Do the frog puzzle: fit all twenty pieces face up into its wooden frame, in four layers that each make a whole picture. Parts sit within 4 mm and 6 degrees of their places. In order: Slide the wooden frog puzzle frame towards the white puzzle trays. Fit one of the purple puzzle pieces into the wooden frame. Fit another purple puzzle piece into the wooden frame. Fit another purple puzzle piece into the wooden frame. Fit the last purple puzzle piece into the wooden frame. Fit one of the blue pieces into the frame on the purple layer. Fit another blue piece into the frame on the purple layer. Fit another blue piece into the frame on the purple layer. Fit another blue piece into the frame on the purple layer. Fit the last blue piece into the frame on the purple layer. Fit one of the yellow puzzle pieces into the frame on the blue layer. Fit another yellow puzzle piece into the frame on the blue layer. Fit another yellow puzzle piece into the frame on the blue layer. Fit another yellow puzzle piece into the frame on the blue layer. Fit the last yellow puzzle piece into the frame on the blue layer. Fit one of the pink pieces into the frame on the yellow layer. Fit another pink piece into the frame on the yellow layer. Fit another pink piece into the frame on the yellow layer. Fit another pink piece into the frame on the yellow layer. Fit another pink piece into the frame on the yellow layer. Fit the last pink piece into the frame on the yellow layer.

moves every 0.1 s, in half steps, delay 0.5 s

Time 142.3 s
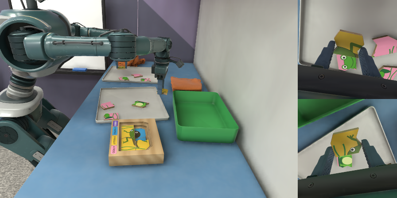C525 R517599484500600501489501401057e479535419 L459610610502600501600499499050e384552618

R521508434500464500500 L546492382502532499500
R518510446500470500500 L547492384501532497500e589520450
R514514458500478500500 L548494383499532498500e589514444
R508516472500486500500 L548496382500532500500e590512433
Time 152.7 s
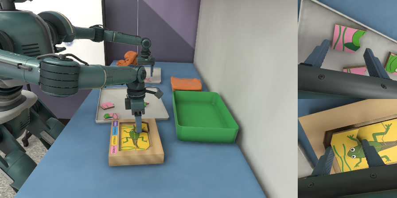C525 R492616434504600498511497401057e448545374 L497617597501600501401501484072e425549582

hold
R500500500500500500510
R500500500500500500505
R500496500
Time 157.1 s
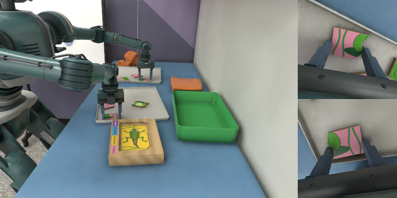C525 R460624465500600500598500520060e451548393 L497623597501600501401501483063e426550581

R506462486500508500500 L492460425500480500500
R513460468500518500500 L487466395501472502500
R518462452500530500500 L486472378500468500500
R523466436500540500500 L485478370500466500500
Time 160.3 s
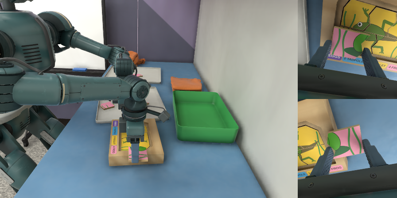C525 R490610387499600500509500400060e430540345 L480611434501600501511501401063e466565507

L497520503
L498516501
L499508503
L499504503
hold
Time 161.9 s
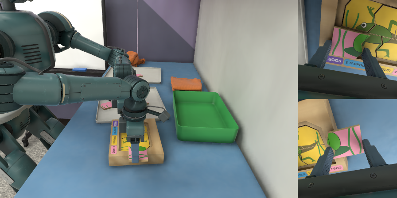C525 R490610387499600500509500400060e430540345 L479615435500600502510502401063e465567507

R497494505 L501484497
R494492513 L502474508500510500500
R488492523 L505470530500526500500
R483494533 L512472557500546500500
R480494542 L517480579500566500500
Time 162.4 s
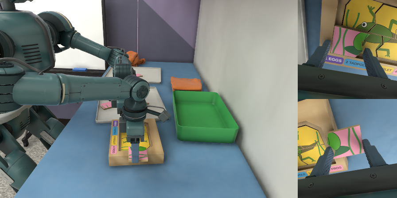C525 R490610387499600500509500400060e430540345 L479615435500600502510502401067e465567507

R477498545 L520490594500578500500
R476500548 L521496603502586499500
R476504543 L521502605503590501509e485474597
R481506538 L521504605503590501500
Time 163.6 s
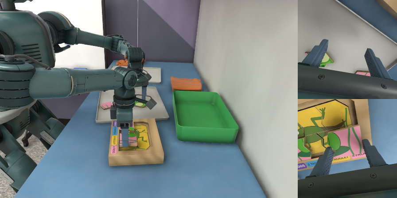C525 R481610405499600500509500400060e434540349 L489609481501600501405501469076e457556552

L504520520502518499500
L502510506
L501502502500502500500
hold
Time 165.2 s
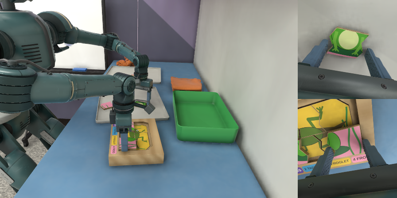C525 R481614404500600500509500400060e433541349 L493624505500600500407500538076e448557563

R497502499
hold
hold
hold
L500500500500502500490
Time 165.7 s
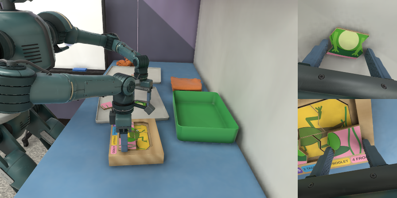C525 R481614404500600500509500400060e433541349 L493624505500600500407500537071e448557563

hold
R500502500
hold
hold
hold
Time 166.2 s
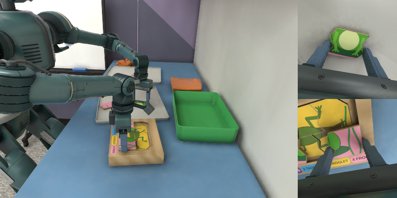C525 R481615404500600500509500400060e433542348 L493624505500600500407500537067e448557563

hold
hold
R499500498500500500510
R499498498500500500504
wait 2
R501494502 L500492500e503490501
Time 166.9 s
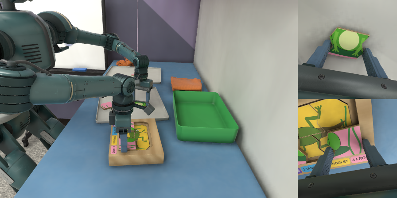C525 R481615404500600500509500400060e433542348 L493624505500600500407500538067e448557563

R501486502 L499476498500498500500
R503480497 L498462482499488498500
R508480487500504500500 L493454454499468498500
R517482474500506500500 L489454421498446501500
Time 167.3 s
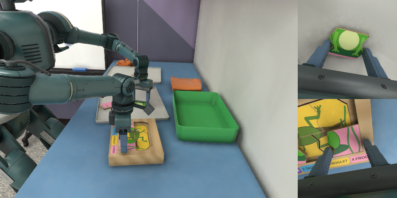C525 R480615404500600500509500400064e433542348 L493624505500600500407500538067e448557563

R524486463500510500500 L488458397498428501500
R529490455500512500500 L485464383498420501500
R533494445500514500500 L484472379498416501500e549508413
R537496440500514500508 L483478377497412503500e545508406
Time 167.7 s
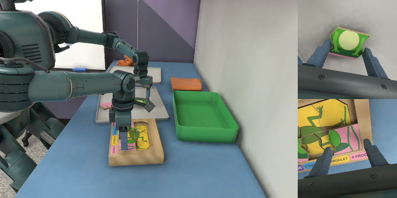C525 R481611403500600500508500400064e433540348 L492617500501600500404501527067e450555562

R539500437500516500500 L485482375497412503500e538512397
R536502442500514500500 L485484375496412501500e531512393
R531504448500514500500 L483488375496412501500e523510390
R526506458500512500500 L483492375496412501500
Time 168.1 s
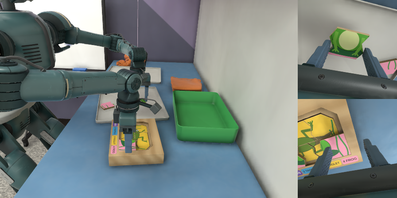C525 R487609394500600500500500400064e431539346 L489609477501600499404500473067e460557546

R522510465500508500500 L482496373497412503500
R517510475500506500500 L485502381497416503500
R510512484 L487512395497426503500
R504508492 L489520421496444501500
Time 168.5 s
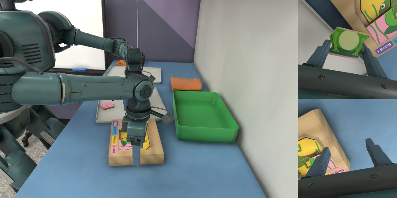C525 R495609381500600500489500401072e430540345 L486606450501600498439499421067e467559524

R501504497 L495524451498466501500
L498520475498482501500
hold
hold
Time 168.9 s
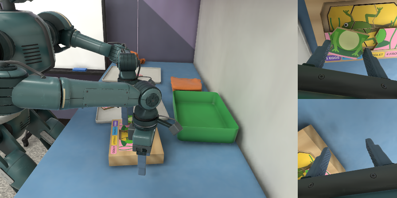C525 R499611376500600501484501401072e431541346 L483606425500600497494497400067e466561500

hold
hold
L499510503
L497520505502500499500
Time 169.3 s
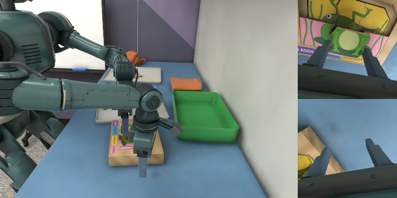C525 R499612375500600501484500401072e431542346 L482610418501600496511496401067e464563493

L497522505
L499516503
L499510503
L499504503
L498502501504500499500
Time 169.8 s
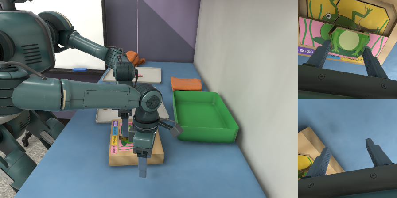C525 R499612375500600500484500401072e431542346 L482611419501600496511496401067e464564494

L498502501506500500500
L498504501506500500500
L498504501504500501500
L497504499503500501500
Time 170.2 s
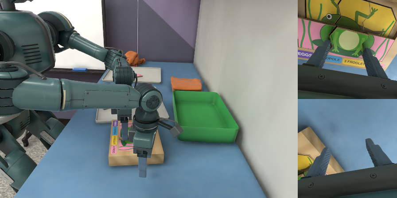C525 R499612375500600500484500401072e431542346 L481614419501600496511496401067e464565494

hold
hold
L498500501
L498500501500500500510
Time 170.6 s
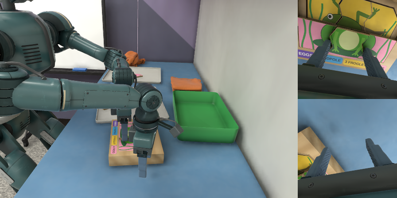C525 R499612375500600500484500401072e431542346 L481615420501600500511500401067e463565492

L498500501500500500504
L500496500
R499494503 L499488498
R499486509500494500500 L501480502e506484500
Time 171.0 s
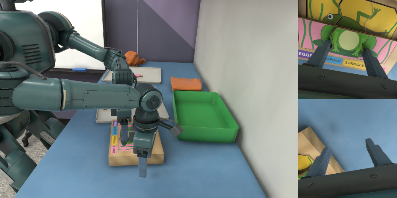C525 R499612375500600500484500401072e431542346 L481615420501600501511501401067e463565492

R495480523500486500500 L504474524
R491480537500476500500 L509470554
R488484552500466500500 L513474586500498500500
R486486566500458500500 L516480608
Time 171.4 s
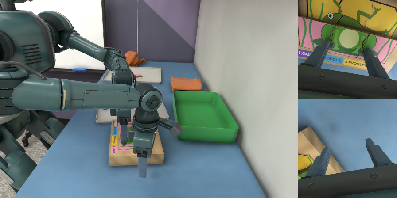C525 R499611376500600500484500401072e431541346 L481614419501600501511501401071e463565492

R483488577500450500500e519486519 L517488625501498502500
R480490582500446500500 L517492629501496502503
R481494584500444500500 L517494629e486492620
R481498584500444500500 L517498629500498500500e477488619
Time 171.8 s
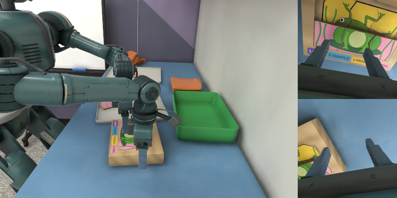C525 R497607383500600501501501400072e432539347 L482609429501600501512501401071e466563502

R480498586500444500500 L517498629502498499500
R480500586501444502500 L517500629
R479500585501444502500 L517502629501498502500
R479504585500444500500 L517504629500496500500
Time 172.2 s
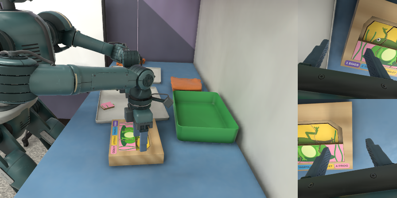C525 R493605399500600500539500408072e436537352 L486606456501600500514500401074e465563527

R479504585500444500500 L517504629
R481506584500444500500 L518504627502498499500
R481506584502444499500 L517506629503498501500e441470570
R481508584502444499500 L517508629501496502500
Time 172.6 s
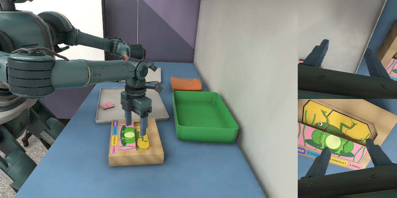C525 R489605417499600500573501431072e442538360 L489606484501600500515500401074e457560551

R481510584500446500500 L517508629
R479512585500446500500 L517510629
R478512583500446500500 L516512627502498499500
R480514582500446500500 L518512627500496500500
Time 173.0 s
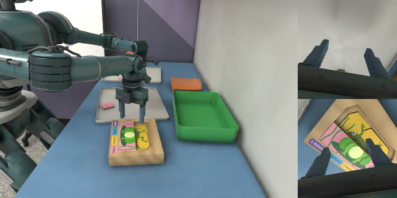C525 R484606435500600500594500467072e447539371 L492607511501600501517501402074e444556568

R483518577500448500500 L518516627
R484520568500454500500 L517520625500498500500
R486522555502462499500 L515522613502498499500
R489522544502472499500 L512524597502498499500
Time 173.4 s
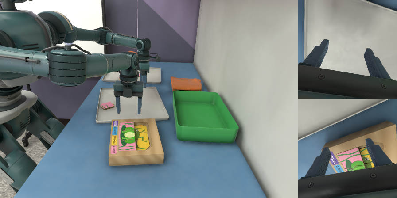C525 R480609453500600500600500507072e451541385 L496609539500600500519500402074e432551578

R494520527500482500500 L509526566
R498516513500492500500 L506524538500498500500
R499510504 L501514516
R500504500
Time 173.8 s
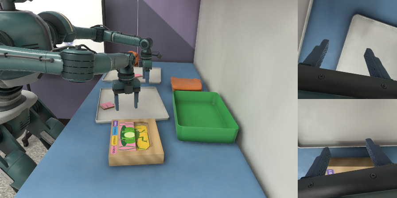C525 R476613468500600500592500540072e452544398 L499613565500600500521500402074e426549581

R500500500500500500500 L500500500
hold
hold
hold
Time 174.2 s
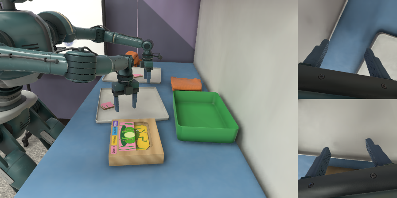C525 R476616472500600500588500547072e451546402 L500618575500600500522500403074e427550581

B496502504
B484505514
R498500501 B468510526
B457513535
B456513536
B463511531
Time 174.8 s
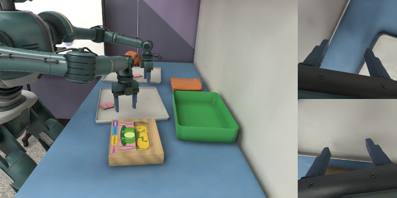C525 R475616472499600500588500548072e451546403 L500618576500600501523501403074e426550581

B478507518
hold
hold
hold
